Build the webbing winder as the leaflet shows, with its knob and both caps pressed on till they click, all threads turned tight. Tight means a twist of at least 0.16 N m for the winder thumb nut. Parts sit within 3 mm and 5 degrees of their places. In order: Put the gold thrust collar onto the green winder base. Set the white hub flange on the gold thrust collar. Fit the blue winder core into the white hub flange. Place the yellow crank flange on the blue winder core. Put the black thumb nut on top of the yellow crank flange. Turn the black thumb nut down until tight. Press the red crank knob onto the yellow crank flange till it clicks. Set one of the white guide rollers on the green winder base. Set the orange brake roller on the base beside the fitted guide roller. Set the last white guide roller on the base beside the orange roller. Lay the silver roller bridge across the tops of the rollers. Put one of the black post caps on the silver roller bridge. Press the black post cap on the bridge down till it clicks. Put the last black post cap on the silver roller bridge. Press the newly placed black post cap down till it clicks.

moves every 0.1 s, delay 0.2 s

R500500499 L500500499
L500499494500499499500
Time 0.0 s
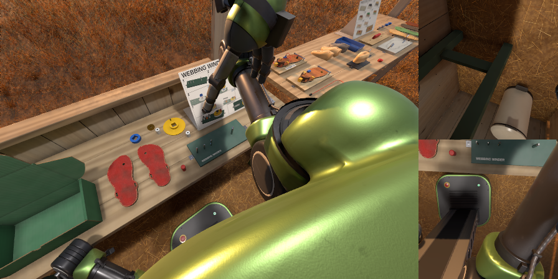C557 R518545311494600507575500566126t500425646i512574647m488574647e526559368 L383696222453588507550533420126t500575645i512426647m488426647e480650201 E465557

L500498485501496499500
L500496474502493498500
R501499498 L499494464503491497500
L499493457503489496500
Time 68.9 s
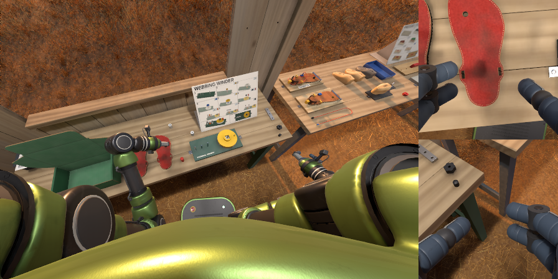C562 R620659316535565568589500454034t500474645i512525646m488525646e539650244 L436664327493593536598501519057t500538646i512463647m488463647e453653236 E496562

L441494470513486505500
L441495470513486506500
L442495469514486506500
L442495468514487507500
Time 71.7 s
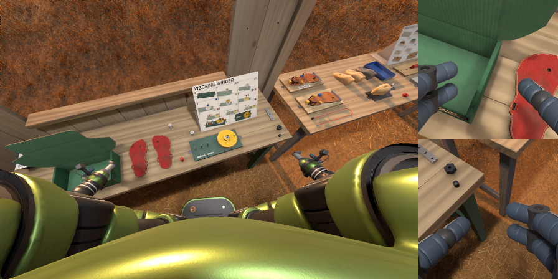C562 R620658316536564568589500454034t500474645i512525646m488525646e539650244 L381659298454564562580500559057t500538646i512463647m488463647e473650239 E496562

B505464518
B506458522
B507452525
B508447528
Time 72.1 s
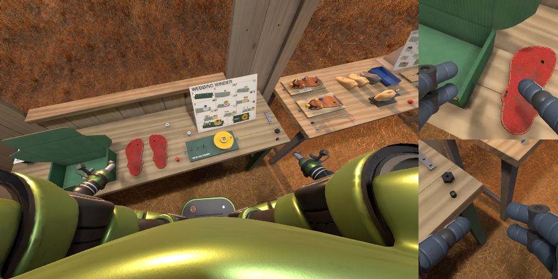C562 R620658316536564568589500454034t500474645i512525646m488525646e537650244 L381659298454564562580500559057t500538646i512463647m488463647e471650239 E496562

B509442530
B509438533
B510434535
B511431536
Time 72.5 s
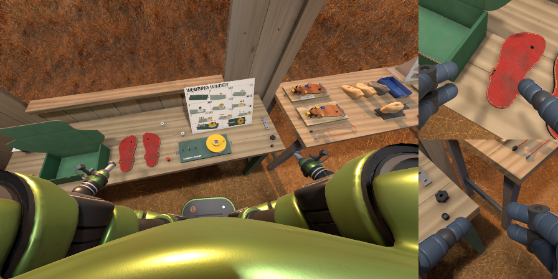C562 R620658316536564568589500454034t500474645i512525646m488525646e536650243 L381659298454564562580500559057t500538646i512463647m488463647e470650239 E496562

B511428537
B511427538
B512427539
R500500500 B512427538
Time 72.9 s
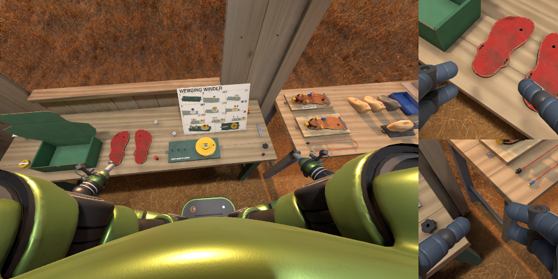C562 R620659316535564568589500454034t500474645i512525646m488525646e535650243 L381659298454564562580501559057t500538646i512463647m488463647e469650239 E496562

B511428538
B511429537
B511432536
B510435534
